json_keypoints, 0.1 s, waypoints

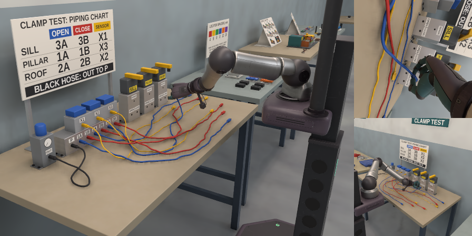R 657 -49 81, 58 -65 -50, 73 69 -6, 2, tips 15 35 106, 19 59 108, 6 45 62, -10 43 55, -22 42 51. Base. Camera -214 1517 671, 45 -82 -37, -87 -49 2
{"arm": {"points": [587.5, 29.1, 140.7, 648.4, -56.5, 81.7, 664.6, -41.3, 80.5], "thumb": [15.2, 34.7, 106.4], "index": [19.0, 58.5, 108.0], "middle": [6.3, 45.4, 62.2], "ring": [-10.1, 43.4, 55.5], "little": [-22.5, 42.4, 50.9]}, "base": [0.0, 0.0, 0.000]}

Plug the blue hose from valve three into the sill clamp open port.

{"arm": {"points": [599.2, 111.4, 137.8, 685.1, 63.9, 68.0, 691.5, 82.7, 66.0], "thumb": [18.6, 51.0, 96.5], "index": [21.6, 42.4, 97.8], "middle": [6.3, 44.5, 63.0], "ring": [-10.2, 43.6, 55.2], "little": [-22.1, 42.4, 51.1]}, "base": [-0.1, -0.5, 0.000]}
